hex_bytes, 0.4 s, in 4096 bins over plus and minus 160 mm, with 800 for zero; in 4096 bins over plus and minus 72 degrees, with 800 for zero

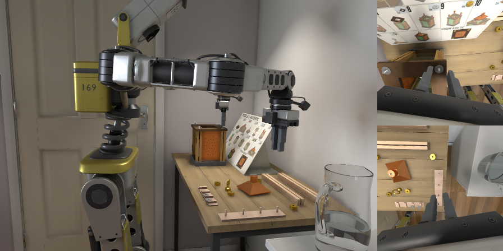R 288 184 832, 0 100 0, 42 0 -91, 16. L 188 188 1405, 0 100 0, -12 0 -99, 33. Base. Camera 1199, 0 14 99, 100 -2 0

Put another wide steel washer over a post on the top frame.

800800800800800800DB7799B227EE8097F97B8B2B800800800
